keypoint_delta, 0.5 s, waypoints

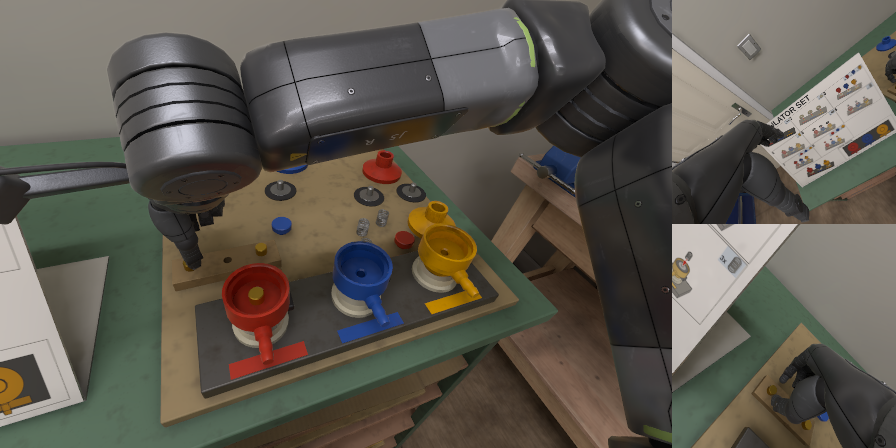R -145 284 248, 0 100 0, -54 0 84, 10, tips 15 29 124, 15 65 126, 7 43 74, -10 40 66, -21 39 60. L -449 13 -39, 0 100 0, 36 0 -93, 96, tips 15 12 123, 21 -106 124, 4 -106 125, -13 -107 122, -28 -104 102. Base. Head -22 30. Camera 346, 6 68 73, 100 -9 0

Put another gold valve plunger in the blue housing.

R498518497496501508506501492t499506500i501489498m500500500r500500500l500500500 L500500500499501500499500500 B500500500 E501500
